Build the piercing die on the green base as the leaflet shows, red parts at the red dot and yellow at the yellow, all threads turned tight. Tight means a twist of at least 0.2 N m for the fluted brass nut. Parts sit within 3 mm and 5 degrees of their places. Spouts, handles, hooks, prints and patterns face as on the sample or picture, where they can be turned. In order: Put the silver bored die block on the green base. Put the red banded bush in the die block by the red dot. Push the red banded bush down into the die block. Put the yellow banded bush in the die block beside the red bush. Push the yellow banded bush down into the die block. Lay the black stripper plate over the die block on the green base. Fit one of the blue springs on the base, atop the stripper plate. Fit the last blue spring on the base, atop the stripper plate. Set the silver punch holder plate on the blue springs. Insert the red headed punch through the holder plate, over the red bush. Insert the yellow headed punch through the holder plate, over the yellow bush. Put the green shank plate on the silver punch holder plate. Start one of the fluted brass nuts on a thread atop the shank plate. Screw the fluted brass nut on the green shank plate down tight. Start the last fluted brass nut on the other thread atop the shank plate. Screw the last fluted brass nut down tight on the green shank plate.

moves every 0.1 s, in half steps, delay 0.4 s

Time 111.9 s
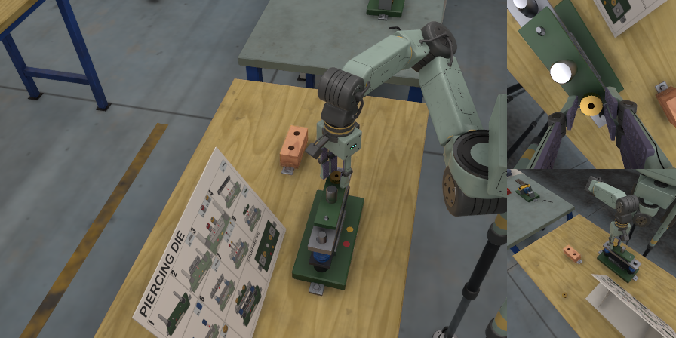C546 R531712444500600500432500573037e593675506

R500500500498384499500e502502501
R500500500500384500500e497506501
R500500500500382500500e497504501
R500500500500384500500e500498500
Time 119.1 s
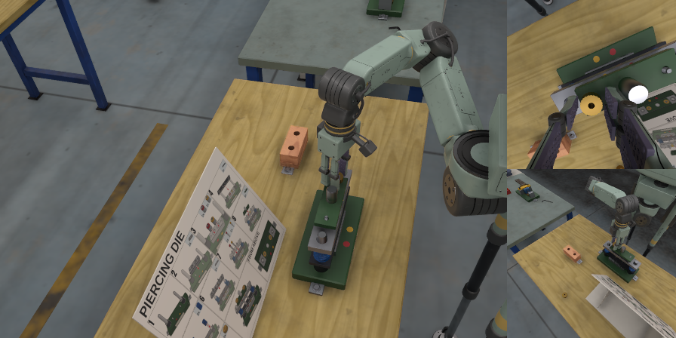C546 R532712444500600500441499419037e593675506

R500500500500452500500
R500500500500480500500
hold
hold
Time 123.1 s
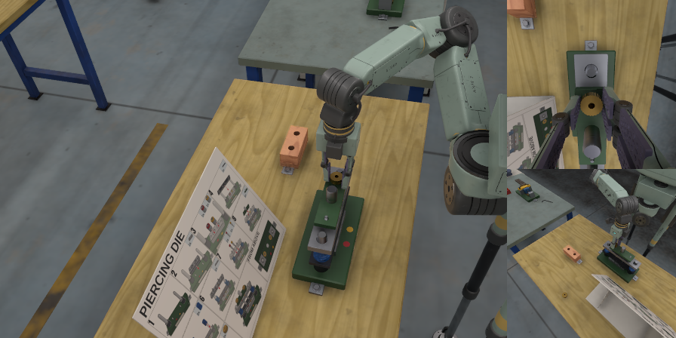C546 R531713444501600500592500460033e600663501

R500500500500454500500
R500500500500408500500e463560530
R500502500500384500500
R500502500500384500500e464556521
R500500500500386500500e480532511
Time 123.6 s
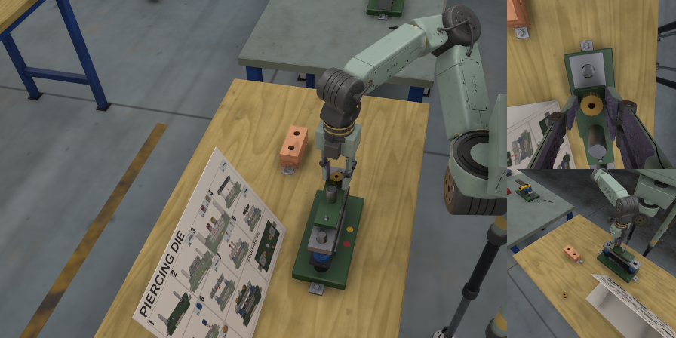C546 R531713444500600500590500457037e601662500

R500500500500384500500e491514505
R500500500500382500500e500500500
R500500500500382500500e505492498
R500500500500386500500e505494498
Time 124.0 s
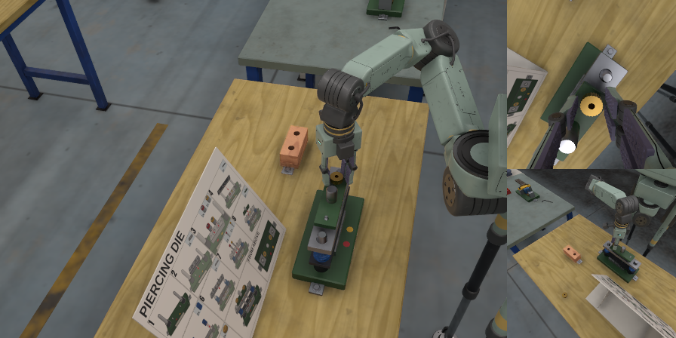C546 R532713444500600500594500535037e594674506

R500500500500386500500e499504502
R500500500500382500500e497508503
R500498500500382500500e499502502
R500500500500382500500e505494498
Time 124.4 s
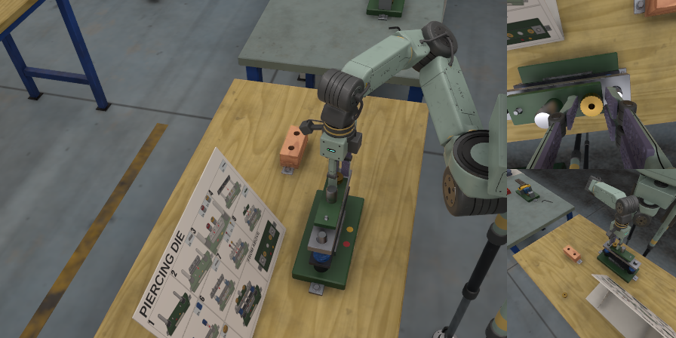C546 R531713444500600500538500593037e593675506

R500500500500386500500e504496500
R500500500500382500500e499504502
R500500500500384500500e502500501
R500500500500382500500e503498499
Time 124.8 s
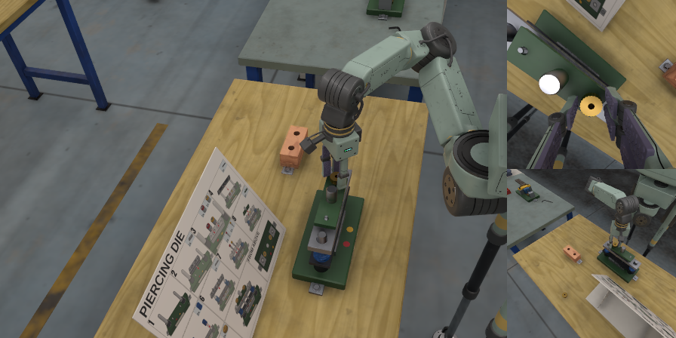C546 R531713444500600500457500590037e593676506

R500500500500384500500e503498499
R500500500500384500500e500500500
R500500500500382500500e497506503
R500500500500384500500e499502502
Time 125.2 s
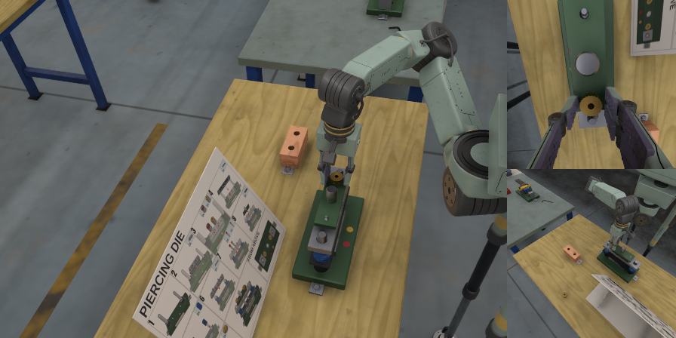C546 R531713444500600500404500529037e593675506

R500500500500384500500e500500500
R502500501500382500500e503498499
R500500500500382500500e500500500
R500500500500384500500e496504500
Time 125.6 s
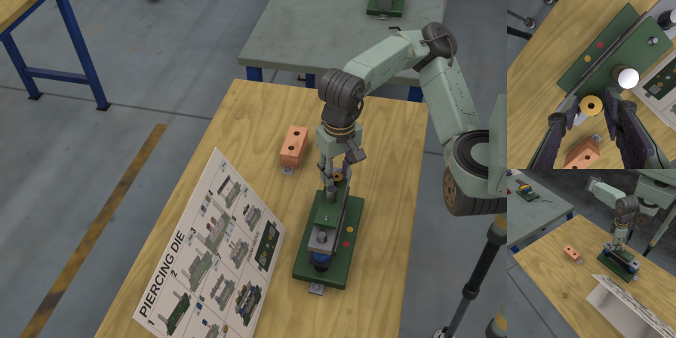C546 R531713444500600500414499449037e593676506

R500500500500390500463e496504500
R500500500500418500500
R500500500500452500500e490510502
R500500500500480500500
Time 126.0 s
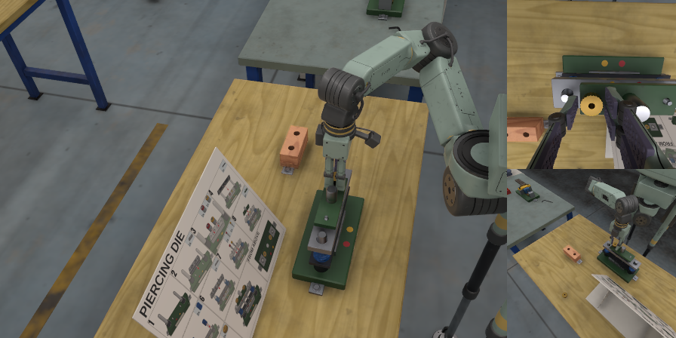C546 R531713444500600500479500402037e593676506

hold
hold
hold
hold
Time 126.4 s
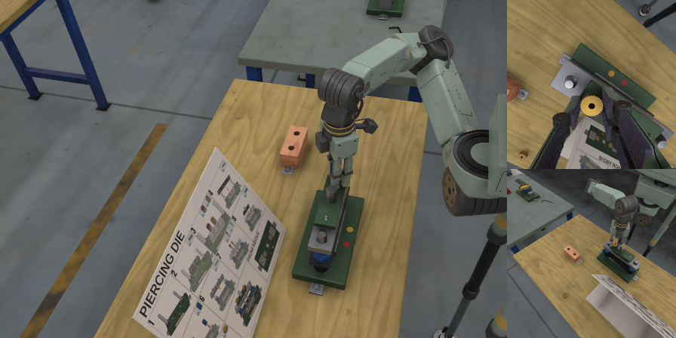C546 R532713444500600500529500404029e592678507

R500500500500542500500
R500500500500586500500
R500500500500610500500e546430475
R500500500501612498500e534444478
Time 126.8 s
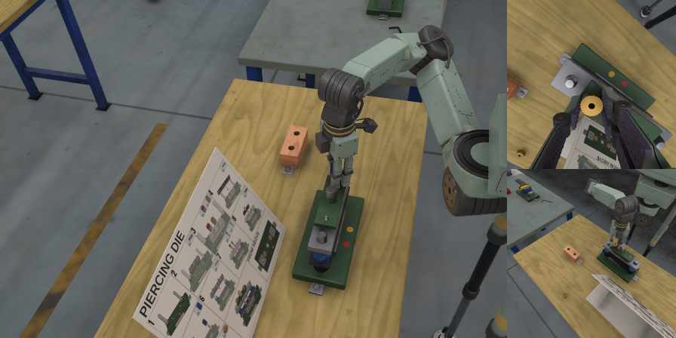C546 R532713444500600500530500405028e592678507

R500500500501612498500e519468487
R500500500500610500500e501496498
R500500500500608500500e497502501
R500500500500608500500e496504500
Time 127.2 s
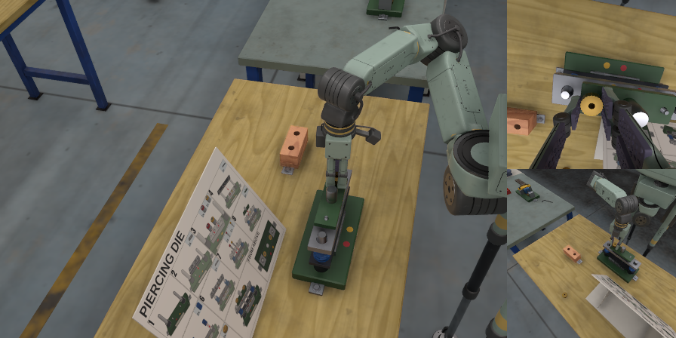C546 R532713444500600500472500404028e597670504

R500500500500610500500e498502499
R500500500500610500500e501496498
R500500500500610500500e502492496
R500500500500610500500e498498499
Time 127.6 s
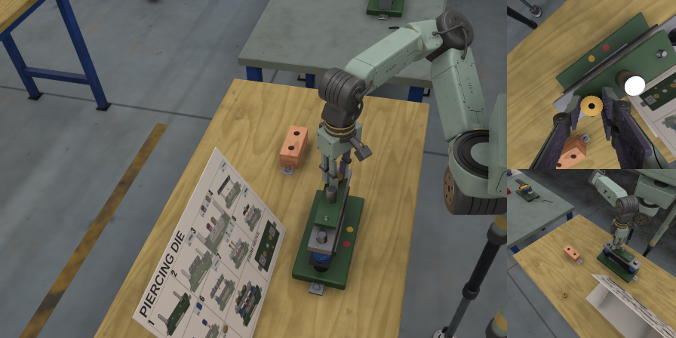C546 R532713444499600500413499451028e599666503

R499500502500610500500e494508504
R499502502500612500500e494508504
R500502500500612500500e501498498
R500502500498610499500e503496497
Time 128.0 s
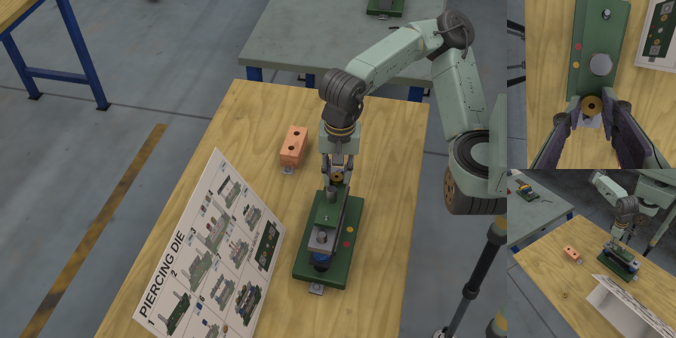C546 R532713444499600500404499526028e599666503

R500502500498610499500e501500498
R500502500500610500500e499502502
R500502500500610500500e503496499
R500502500500612500500e499502502
